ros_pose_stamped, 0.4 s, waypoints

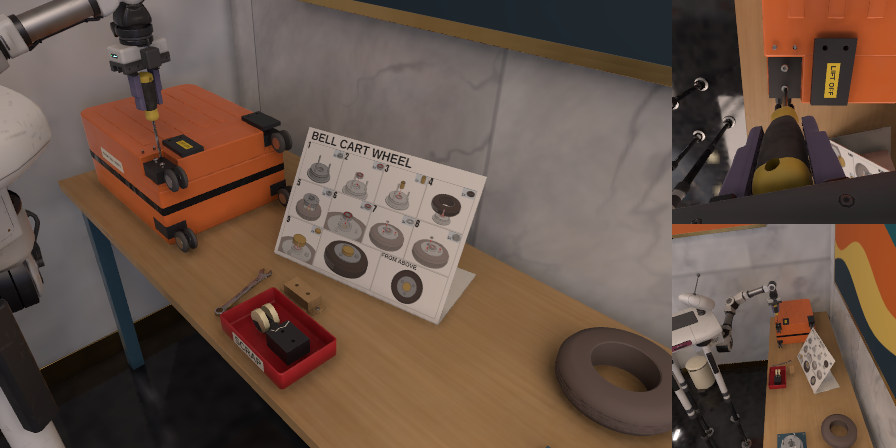R 743 93 348, 0 0 -100, 97 -26 0, 33. Base. Camera -142 -635 745, 79 28 -55, 33 -94 0
pose: {position: {x: 0.7433, y: 0.0933, z: 0.3484}, orientation: {x: 0.793, y: 0.609, z: 0.000, w: 0.002}}
gripper: {position: 0.0329}
base: {forward: 0.0000, left: 0.0000, turn_left: 0.000}

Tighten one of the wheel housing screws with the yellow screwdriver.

pose: {position: {x: 0.7424, y: 0.0949, z: 0.3392}, orientation: {x: 0.915, y: 0.402, z: -0.001, w: 0.001}}
gripper: {position: 0.0009}
base: {forward: 0.0001, left: 0.0000, turn_left: 0.000}
